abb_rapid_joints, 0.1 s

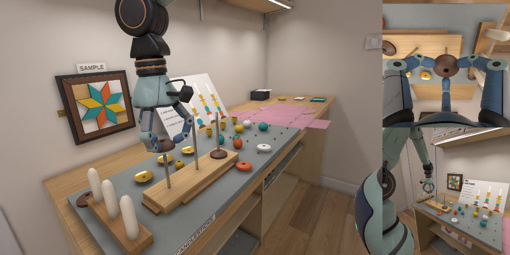R joints -25 23 110 -4 41 -32, 405 199 950, -1 0 -100, 50 87 0, 46, tips 0 -31 133, 27 15 133, -27 15 133. Torso joints 287. Base. Camera 87 421 1109, 68 -67 -31, -72 -69 -9
MoveAbsJ [-25.4,23.2,109.7,-4.4,41.0,-31.7], vmax, fine, tool0;
g_MoveTo 46.1;
Set_thumb [0.0,-31.4,132.9];
Set_index [26.8,15.2,132.7];
Set_middle [-27.0,15.2,132.8];
Set_torso [286.6];
Set_base [0.0,0.0,0.0];

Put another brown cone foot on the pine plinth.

MoveAbsJ [-25.4,23.6,109.5,-4.3,40.9,-31.8], vmax, fine, tool0;
g_MoveTo 31.3;
Set_thumb [0.0,-28.9,131.9];
Set_index [23.5,12.9,131.0];
Set_middle [-23.9,13.8,131.2];
Set_base [0.0,-0.1,0.0];
